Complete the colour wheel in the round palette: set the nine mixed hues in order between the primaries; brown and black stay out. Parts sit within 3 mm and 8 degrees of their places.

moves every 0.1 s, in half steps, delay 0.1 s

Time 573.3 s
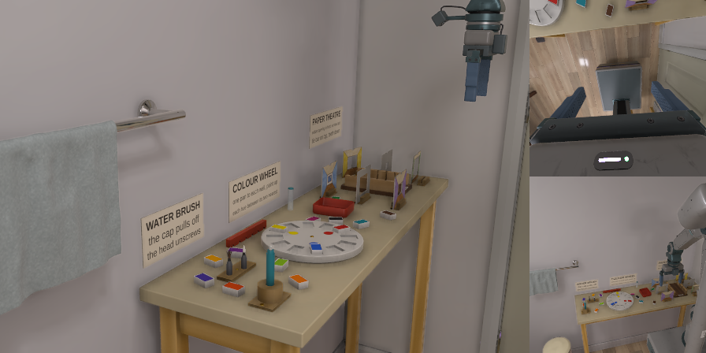C515 R606533534500600499550500586110e664420498

hold
B504500500
B514500501
B528500503
B542500504
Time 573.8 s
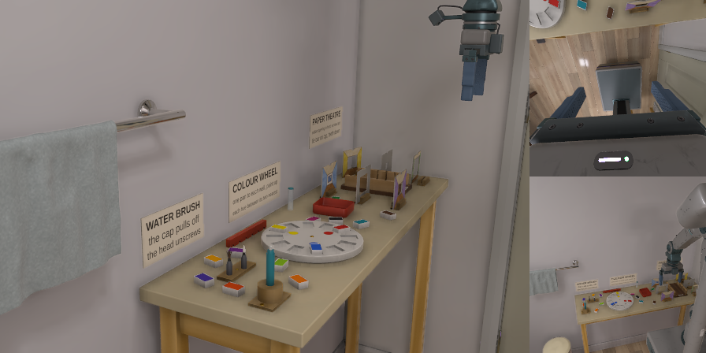C515 R603533536500600500550500586110e662420499

B552500506
B559500506
B563501507
B563501507
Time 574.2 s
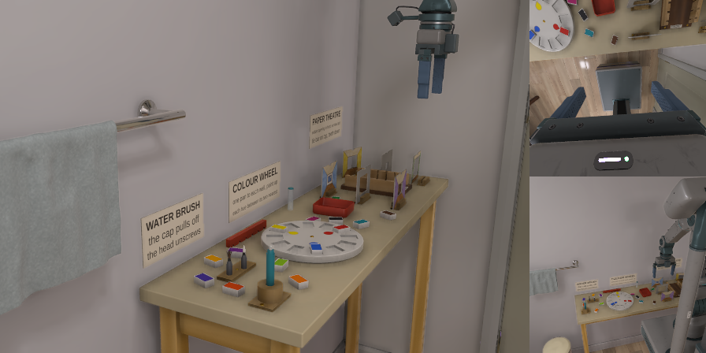C515 R579533547500600499549500587110e638420512

B559500505
B552500503
B542500503
B530500504
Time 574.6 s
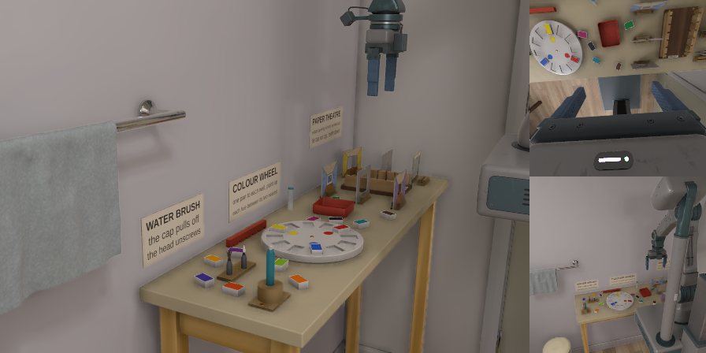C515 R559533557500600499548500588110e618420522

B515500501
hold
hold
R493502487500500500487 B500500500
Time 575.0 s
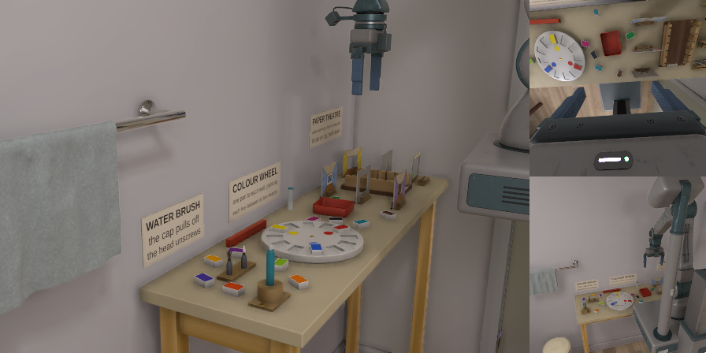C515 R556533558500600499547500588110e615420524

R482508474500500500474
R470514456
R463518438500502500487
R453522424
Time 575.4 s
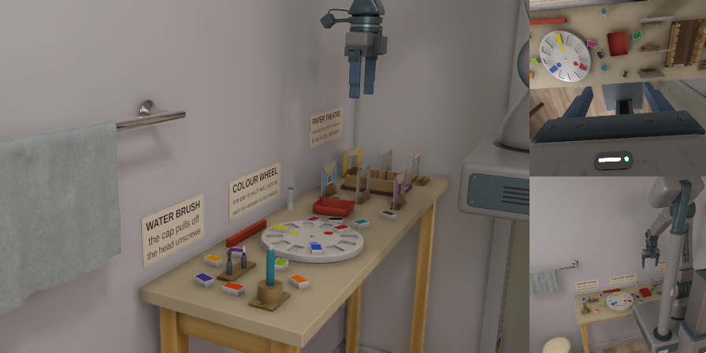C515 R551535552500600500547500588072e613420523

R446526413500502500487
R443530409
R443530409499500502487
R443530409499500502500
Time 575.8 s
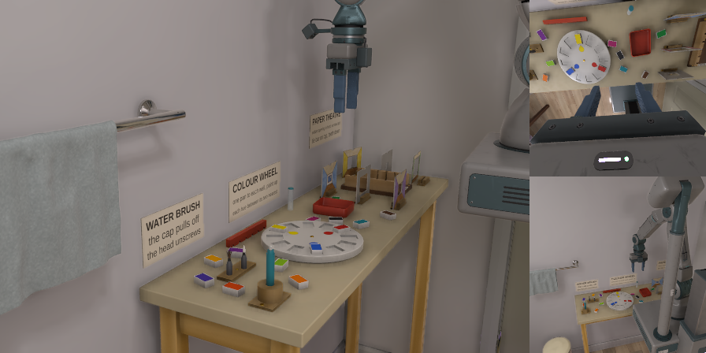C515 R539541534501600500549500587046e604422522

R446532408499502502487
R445534410
R445534410
R445534410
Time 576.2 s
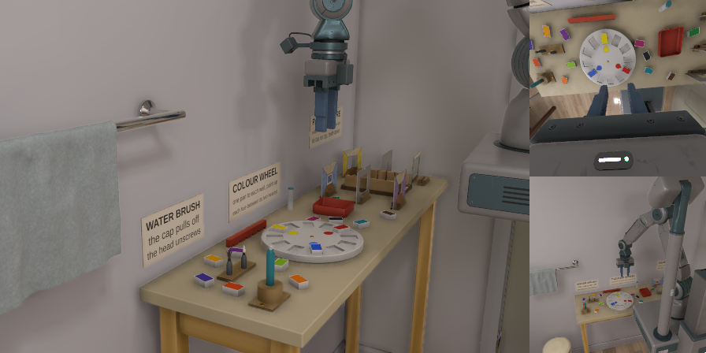C515 R526549513500600500549500587032e588428516

R445536410500502500500
R446538413
R446540413
R446542413
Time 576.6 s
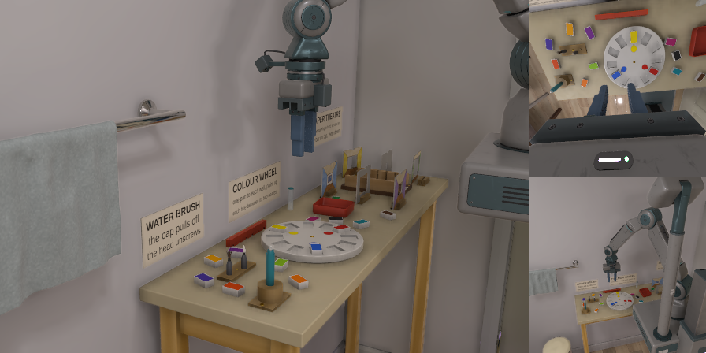C515 R514557494501600500550500586032e575437508

R446544413499502502500
R446546415
R448550416
R450554417
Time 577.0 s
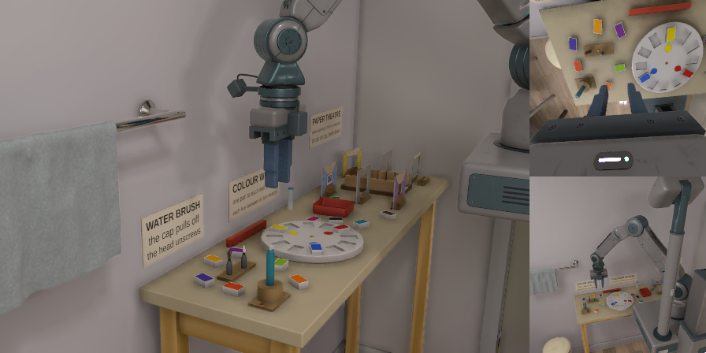C515 R502567476501600500551500586032e563449498

R452558421499502502500
R454564426
R457570433
R467570448
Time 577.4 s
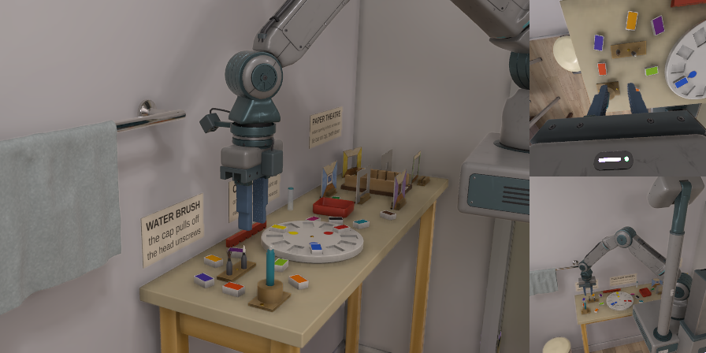C515 R492580460500600500552500585032e554465487

R478562465499502502500
R487548482
R495534493
R498516499
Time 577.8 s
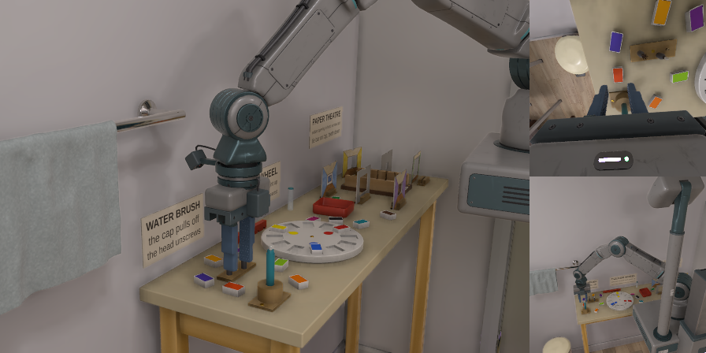C515 R489591455500600500553500585032e550475483

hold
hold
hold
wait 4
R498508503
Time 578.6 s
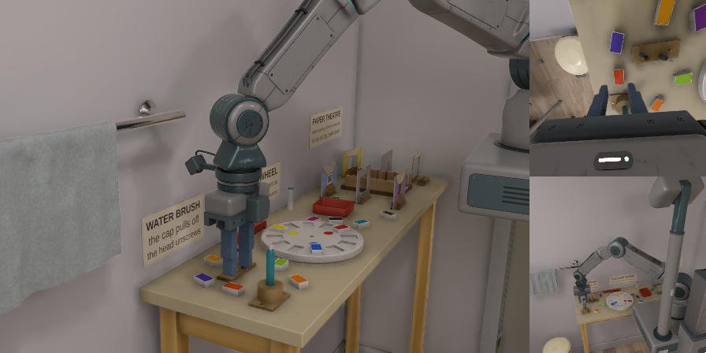C515 R489592455500600499553501585032e550475483

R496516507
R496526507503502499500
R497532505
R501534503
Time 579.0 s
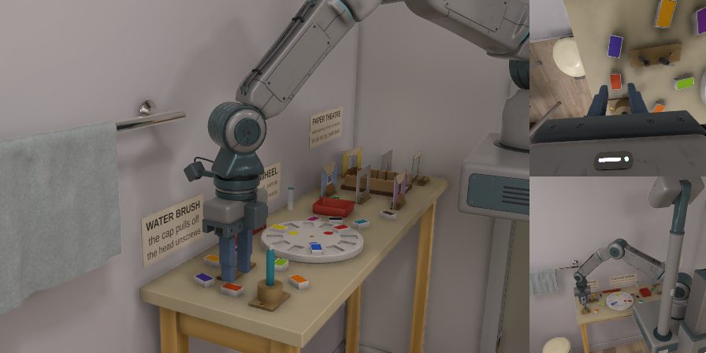C515 R489597456500600501553499585032e548479482

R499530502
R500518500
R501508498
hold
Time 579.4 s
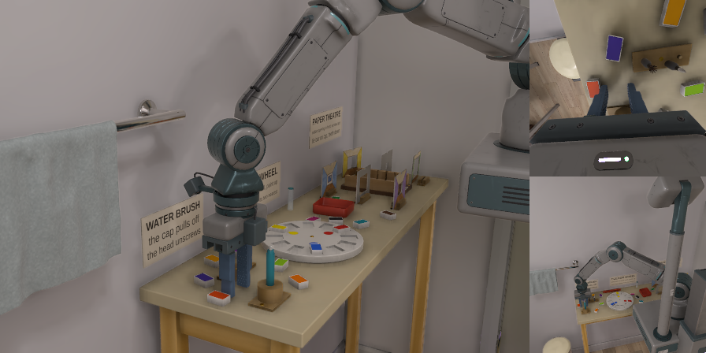C515 R488601456500600501553499585032e547482482

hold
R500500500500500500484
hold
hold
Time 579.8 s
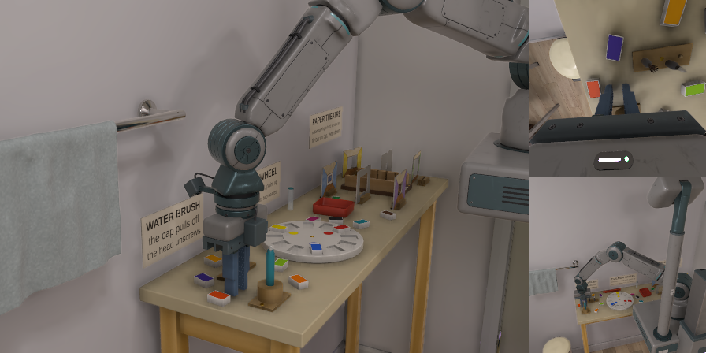C515 R488601456500600501553499585016e547482482

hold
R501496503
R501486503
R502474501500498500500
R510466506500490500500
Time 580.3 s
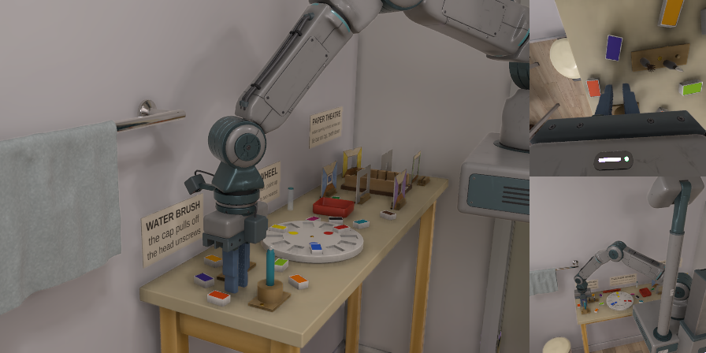C515 R489598457500600501553499585016e548480482

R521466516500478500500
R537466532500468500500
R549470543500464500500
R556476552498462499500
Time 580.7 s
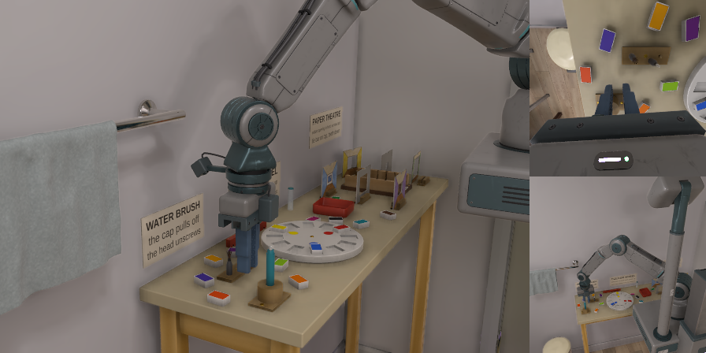C515 R496592462499600500535500594016e551469487

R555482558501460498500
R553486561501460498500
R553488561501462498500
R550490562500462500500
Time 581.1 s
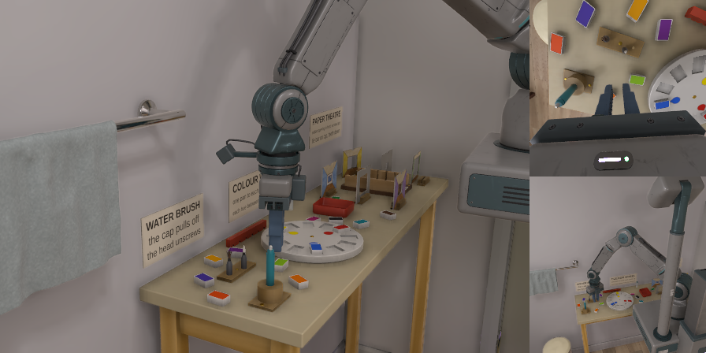C515 R507588475500600500506500600016e555459497

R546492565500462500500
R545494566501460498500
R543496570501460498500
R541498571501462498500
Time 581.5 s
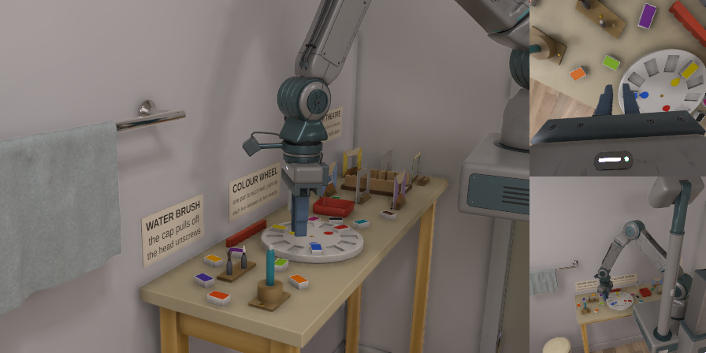C515 R516587487500600500481499598016e557454505

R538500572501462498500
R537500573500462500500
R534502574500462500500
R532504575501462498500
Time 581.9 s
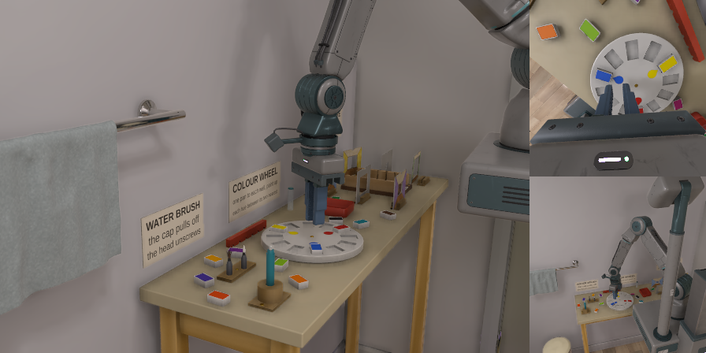C515 R524587502499600500454500589016e560450516

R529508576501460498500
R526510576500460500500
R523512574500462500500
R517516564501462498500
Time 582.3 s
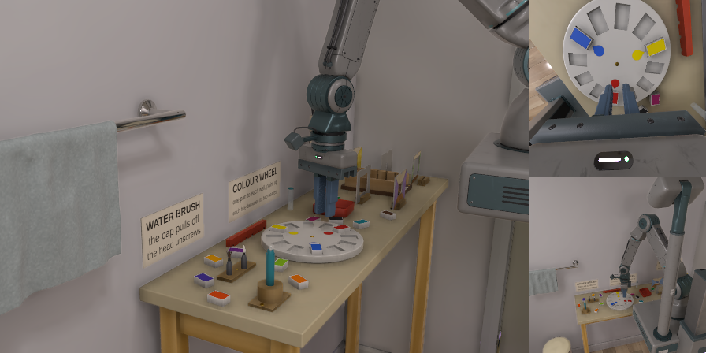C515 R531589517500600500431500572016e562449528

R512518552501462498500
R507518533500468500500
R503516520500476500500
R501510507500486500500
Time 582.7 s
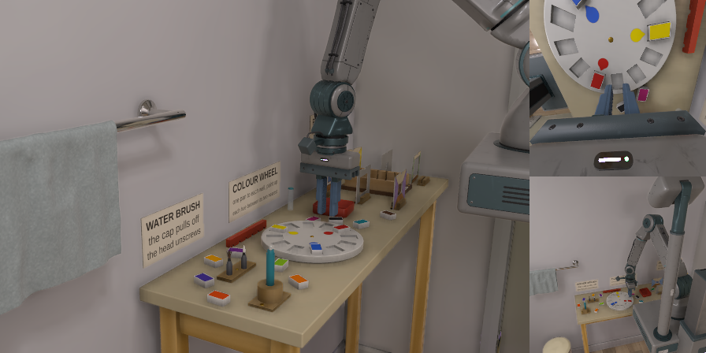C515 R533593527500600500414500551016e562452538

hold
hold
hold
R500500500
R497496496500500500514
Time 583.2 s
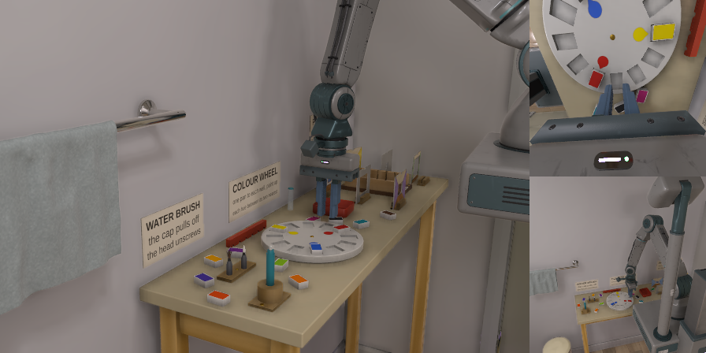C515 R533593527500600500413500549016e562452539

R493488487
R483480472500500500515
R471478454
R460478436e492502477
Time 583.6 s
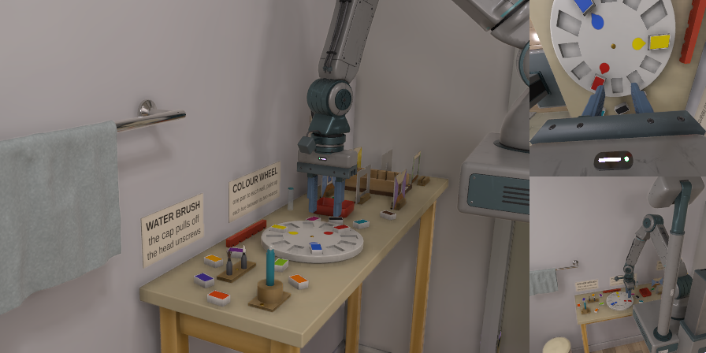C515 R530590523500600500413500549043e562451538

R451480423e485506469
R446484415e480512462
R444486412e478518458
R444488412e476522457
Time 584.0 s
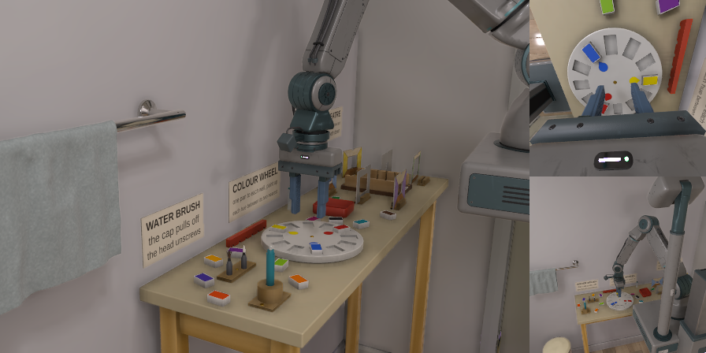C515 R518586505500600500413500549043e558453529

R445490410e474524456
R444494412e472528455
R444496412e472532455
R446498413e473538453
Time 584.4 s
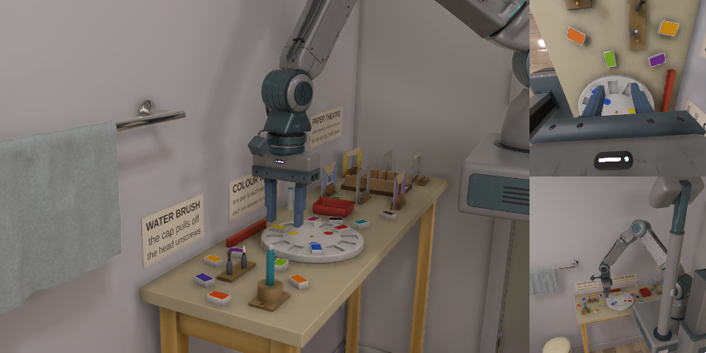C515 R506584486501600500413500549043e552459519

R446500413e473542450
R444502412e474546449
R444506412e474552444
R446512413e475560442
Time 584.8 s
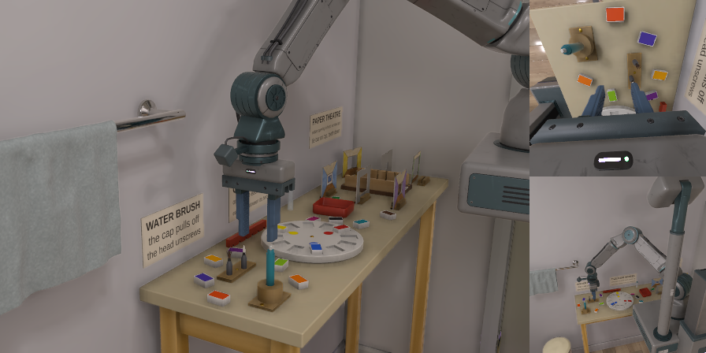C515 R494585468501600500413501549043e546470508

R447518414501500503500e476568441
R451526423e480572445
R461534439e485568448
R474534460e488556464
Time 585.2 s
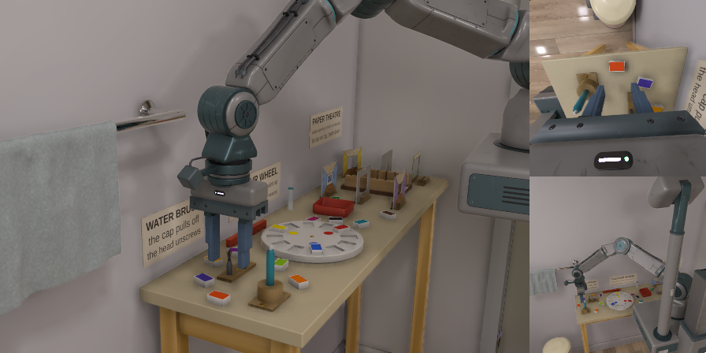C515 R485589453500600501413500549043e543481499

R487530479e493538480
R495522493e496520491
hold
hold
